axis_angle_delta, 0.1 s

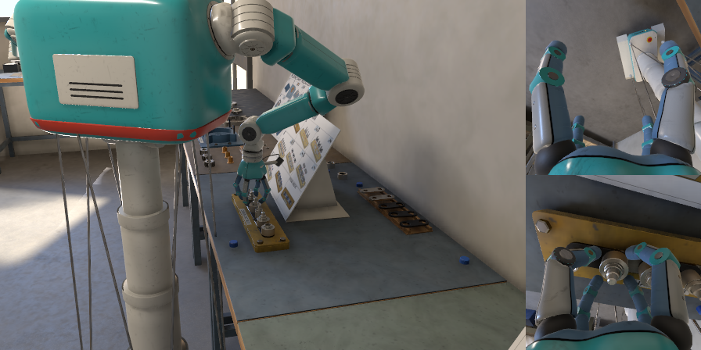R 298 -183 43, 6 5 -100, -99 8 -6, 44, tips 0 -29 123, 29 0 123, 0 29 123, -29 0 123. L 323 228 222, -1 0 -100, 50 -87 -1, 126, tips 0 73 123, 73 0 123, 0 -73 123, -73 0 123. Base. Camera -964 -624 597, 90 29 -34, 30 -95 -1

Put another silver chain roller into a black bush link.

right position: 0.0 -0.1 2.3; rotation: 0.00 0.09 1.00 0.5; gripper: 4.4; thumb: 0.0 0.0 0.0; index: 0.0 0.0 0.0; middle: 0.0 0.0 0.0; ring: 0.0 0.0 0.0
base: 0.0 0.0 0.0
